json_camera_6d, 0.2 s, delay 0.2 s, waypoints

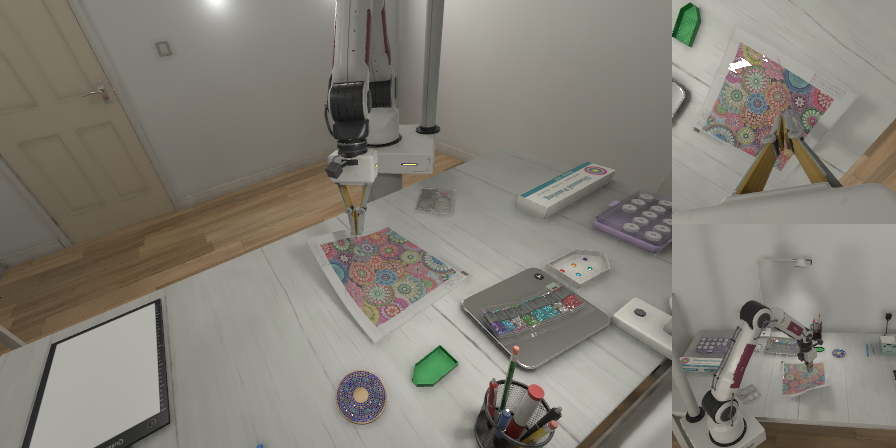R 51 7 723, 9 89 44, -96 -5 29, 1. Camera 561, -12 -80 -59
{"arm": {"position": [0.051, 0.007, 0.723], "rotation": [-0.281, 0.448, -0.849, -0.956, -0.052, 0.289], "gripper": 0.001}}

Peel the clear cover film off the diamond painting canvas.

{"arm": {"position": [0.039, 0.060, 0.770], "rotation": [-0.282, 0.443, -0.851, -0.956, -0.054, 0.288], "gripper": 0.003}}
